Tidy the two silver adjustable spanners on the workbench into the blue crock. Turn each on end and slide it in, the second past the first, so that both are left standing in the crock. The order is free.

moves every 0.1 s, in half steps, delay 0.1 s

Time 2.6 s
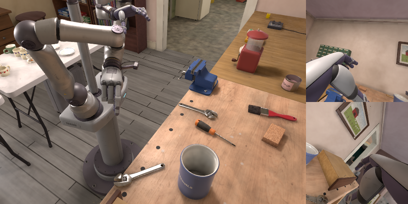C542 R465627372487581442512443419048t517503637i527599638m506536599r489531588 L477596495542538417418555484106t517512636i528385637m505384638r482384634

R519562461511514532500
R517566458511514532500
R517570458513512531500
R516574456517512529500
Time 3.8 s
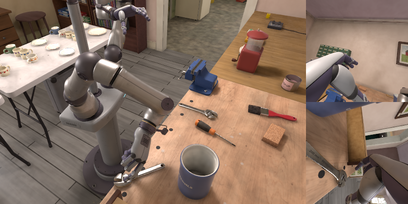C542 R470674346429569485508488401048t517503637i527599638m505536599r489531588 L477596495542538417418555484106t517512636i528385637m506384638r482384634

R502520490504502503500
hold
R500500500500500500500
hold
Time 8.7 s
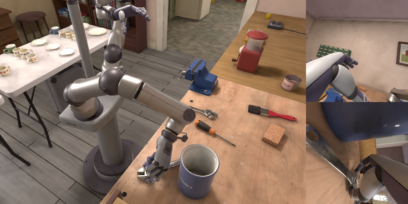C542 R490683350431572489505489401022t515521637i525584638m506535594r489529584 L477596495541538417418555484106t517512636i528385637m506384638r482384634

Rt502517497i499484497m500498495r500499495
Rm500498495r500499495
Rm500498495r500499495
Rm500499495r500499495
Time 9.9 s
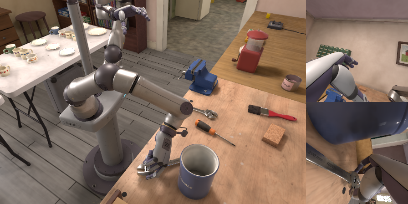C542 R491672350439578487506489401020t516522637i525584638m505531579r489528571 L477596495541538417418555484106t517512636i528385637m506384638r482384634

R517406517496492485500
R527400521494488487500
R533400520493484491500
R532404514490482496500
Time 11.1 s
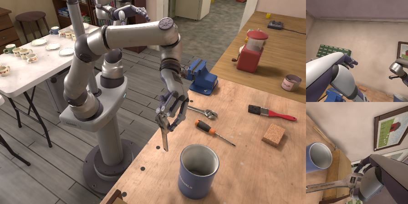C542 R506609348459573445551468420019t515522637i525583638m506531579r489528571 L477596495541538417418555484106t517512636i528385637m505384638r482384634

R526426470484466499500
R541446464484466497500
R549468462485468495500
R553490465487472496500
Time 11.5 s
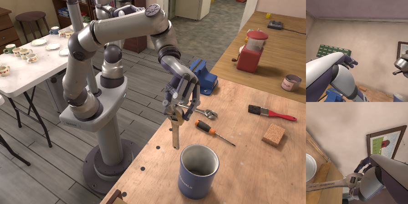C542 R514596340475566429568459439019t515522637i525583638m505531579r489528571 L477596495541538417418555484106t517512636i528385637m505384638r482384634

R548498468489476496500
R539504476492482497500
R525504484494488497500
R514504492
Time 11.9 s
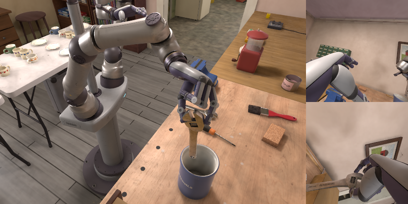C542 R523596334487561422575454452019t515522637i525583638m506531579r489528571 L477596495541538417418555484106t517512636i528385637m505384638r482384634

hold
hold
hold
R502510500502500500500
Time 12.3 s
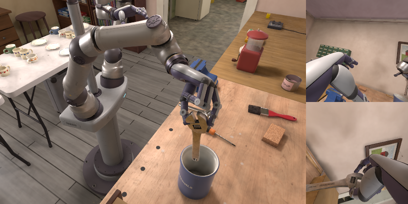C542 R524596334488561422575454452019t515522637i525583638m505531579r489528571 L477596495541538417418555484106t517512636i528385637m506384638r482384634

R506524499504498503500
R511540498505496507500
R511552498508496510500
R513562498510496510500
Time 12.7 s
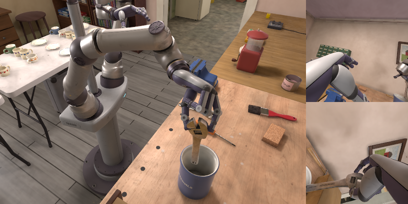C542 R526605334486564424578460452019t515522637i525583638m505531579r489528571 L477596495541538417418555484106t517512636i528385637m506384638r482384634

R513564498510496510500
R515566496510496510500
R513566498510496510500
R513566498508496510500
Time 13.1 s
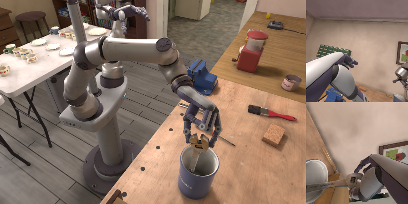C542 R528619333484568429582470452019t515522637i525583638m506531579r489528571 L477596495541538417418555484106t517512636i528385637m506384638r482384634

R511564498508496510500
R512564500510494510500
R510558500509494508500
R508550499507496507500
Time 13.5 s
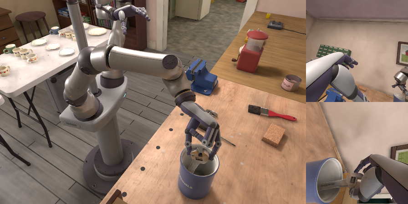C542 R531635333481572433586479453019t516522637i525583638m506531579r489528571 L477596495541538417418555484106t517512636i528385637m506384638r482384634

R504534501505498505500
R504526501504498503500
R504520501504498503500
R502518500
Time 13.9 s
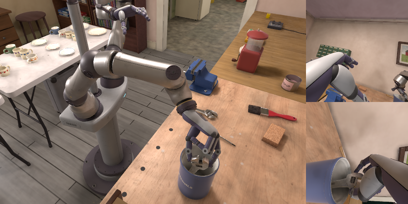C542 R532641333480573435587483454019t516522637i525583638m506531579r489528571 L477596495541538417418555484106t517512636i528385637m505384638r482384634

R502514500504500503500
R502508500
hold
hold
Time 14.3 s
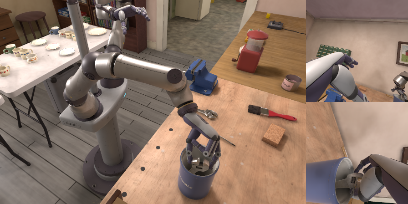C542 R532642333479574436587484454019t514522636i525584638m506531579r489528571 L477596495541538417418555484106t517512636i528385637m506384638r482384634

hold
Rt502508499i500492499
Rt501500500i500499500
R500500500t500499500i500501500
R500498500t500498500i500501500
R501488504t500498500i500502500
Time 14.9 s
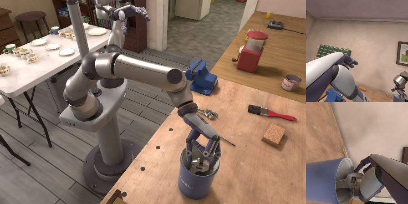C542 R532642333479574436587485454022t513521636i526586638m505531579r489528571 L477596495541538417418555484106t517512636i528385637m505384638r482384634

R502476511498500498500t500497500i500502500
R503460517497500495500t502490500i501508500m500501508r500501507
R504448521495498495500t502485500i501513500m500502510r500501510
R515444541491492494500t502486500i501511500m500503510r500501510
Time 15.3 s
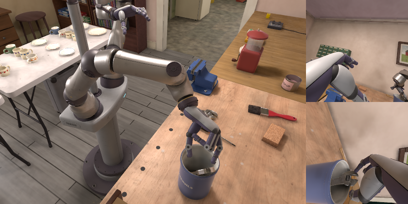C542 R533634336482573434587481454034t515512637i526593638m506532585r489528576 L477596495541538417418555484106t517512636i528385637m506384638r482384634

R525452565491484494500i500505500m500503510r500502510
R535480581492476497500t501496500m500503509r500502508
R539504590492468499500m500502507
R540524594493466503500r500501503
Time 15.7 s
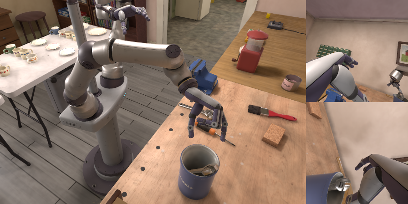C542 R542629355498568427594476475048t516503637i527599638m505536597r489530587 L477596495541538417418555484106t517512636i528385637m505384638r482384634

R535532591497466504500m500501502
R535540591497466504500
R533542589497466504500
R533546589499464504500
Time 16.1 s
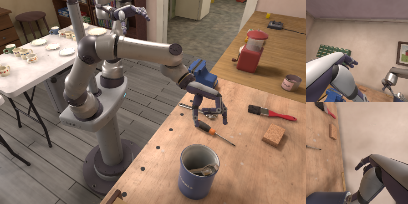C542 R551638376515567427598479501048t516503637i527599638m506537598r489531588 L477596495541538417418555484106t517512636i528385637m506384638r482384634

R530548586499466504500
R528550586499466504500
R526550586499466504500
R524552583501466504500
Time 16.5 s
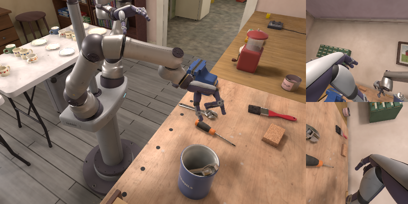C542 R557647392529567431596482523048t516503637i527599638m506537598r489531588 L477596495541538417418555484106t517512636i528385637m505384638r482384634

R526556584501466506500
R522556581501466506500
R522558581501466506500
R521560577501468506500
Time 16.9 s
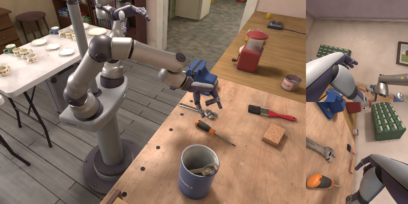C542 R563660411543569441587486547048t516503637i527599638m505537598r489531588 L477596495542538417418555484106t517512636i528385637m506384638r482384634

R520560574501470506500
R515554564503474505500
R512546549503480505500
R508534534501484504500
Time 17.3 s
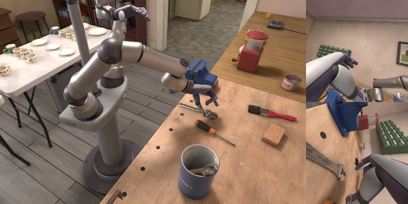C542 R568673427551571452576489564048t516503637i527599638m506537598r489531588 L477596495542538417418555484106t517512636i528385637m506384638r482384634

R504522523502490502500
R502512511
R501504504500498500500
hold
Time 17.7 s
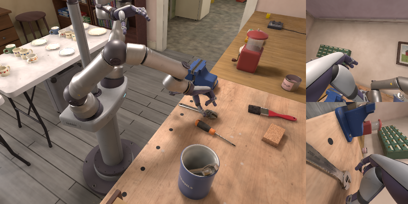C542 R568675429552572454574489567048t516503637i527599638m506537598r489531588 L477596495541538417418555484106t517512636i528385637m506384638r482384634

hold
R498512498498500500500t500504500i500499500
R502518498496500497500t501506500i500496500
R506522501497500495500t500506500
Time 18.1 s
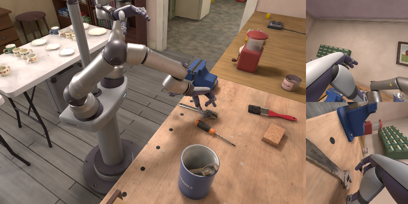C542 R568677429552571453574490567045t516506637i527597638m506537598r489531588 L477596495541538417418555484106t517512636i528385637m506384638r482384634

R504526501499500496500t500505500i500496500
R504526503499500496500i500496500
R502520502t500501500i500501500
R500514500t500505500i500496500m500499499r500500499
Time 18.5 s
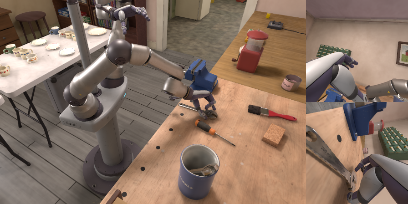C542 R569683429554570453573489567038t516510637i526593638m505537598r489531588 L477596495542538417418555484106t517512636i528385637m506384638r482384634

R500508500t500501500i500499500m500500501r500500501
Rt501504500i500496500m500500499r500500499
Rt502499501i500499500m500500501r500500501
hold
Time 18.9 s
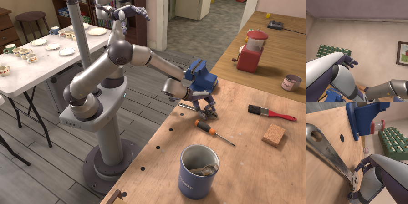C542 R569684429554569452573489567036t514512637i526591639m506536598r489531588 L477596495541538417418555484106t517512636i528385637m505384638r482384634

Rt503499501
Rt504499500
R500506498t505499500
R500508498
hold
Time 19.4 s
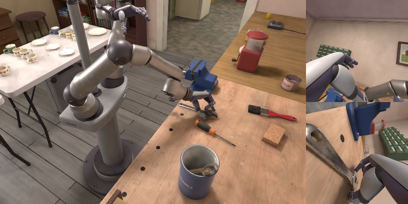C542 R569684429554569452573489567035t514512637i526591639m505536599r489531589 L477596495541538417418555484106t517512636i528385637m506384638r482384634

Rt506498500
Rt507498500
hold
Rt505502500i500498499
R500504500t503504500i500496499
R500502500i500495500
R502500500t503505500i500495500
Ri500495500
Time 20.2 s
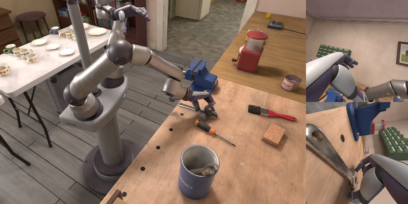C542 R569684429554569452573489567031t515514636i526586638m506536599r489531589 L477596495541538417418555484106t517512636i528385637m506384638r482384634

Rt502504500i500495500
Rt502504500i500496500
Ri500496500
Rt502504500i500495500
Rt502503500i500497499m500500499r500500499
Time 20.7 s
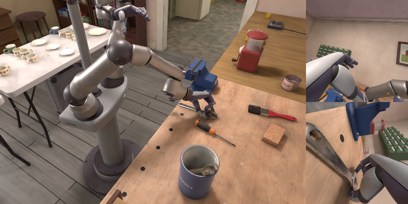C542 R569684429554569452573489567026t515517636i525582638m505536599r489531588 L477596495541538417418555484106t517512636i528385637m505384638r482384634

Rt502509499i499491498m500499496r500499496
Rt503515498i499486497m500498495r500498495
Rt503516498i499486497m500498495r500499495
Rt503516498i499485497m500498495r500499495
Ri499485497m500498495r500499495
